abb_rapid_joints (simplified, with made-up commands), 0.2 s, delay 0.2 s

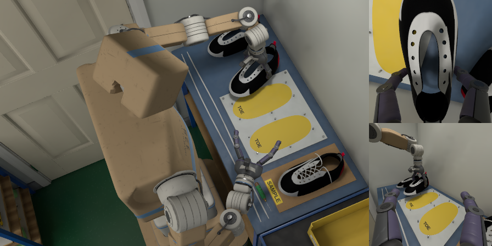R joints -18 23 -24 114 -20 3 101, 334 -59 210, 64 77 -6, 77 -64 0, 126, tips 0 -74 146, 0 74 147. L joints 55 12 -27 35 -73 -62 12, 494 266 78, 5 2 -100, -37 93 0, 94, tips 0 55 147, 0 -55 147. Torso joints 622. Base. Camera 51 -580 1660, 5 43 -90, 92 -37 -12
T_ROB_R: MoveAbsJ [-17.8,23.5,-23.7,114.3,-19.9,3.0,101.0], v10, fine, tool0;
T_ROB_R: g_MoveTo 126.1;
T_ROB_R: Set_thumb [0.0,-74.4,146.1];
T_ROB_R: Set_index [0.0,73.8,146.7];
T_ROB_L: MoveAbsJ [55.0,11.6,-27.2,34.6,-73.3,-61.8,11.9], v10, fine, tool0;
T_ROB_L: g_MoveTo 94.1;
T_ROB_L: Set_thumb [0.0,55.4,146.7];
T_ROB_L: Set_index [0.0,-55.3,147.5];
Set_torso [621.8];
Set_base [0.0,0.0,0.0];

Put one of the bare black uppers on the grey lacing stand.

T_ROB_R: MoveAbsJ [-17.8,23.5,-23.7,114.4,-19.9,2.8,101.0], v10, fine, tool0;
T_ROB_R: Set_index [0.0,73.6,146.8];
T_ROB_L: MoveAbsJ [49.3,0.9,-20.4,42.3,-81.0,-76.9,58.1], v300, fine, tool0;
T_ROB_L: g_MoveTo 79.3;
T_ROB_L: Set_thumb [0.0,41.6,146.8];
T_ROB_L: Set_index [0.0,-34.5,147.7];
Set_base [0.1,0.0,0.0];
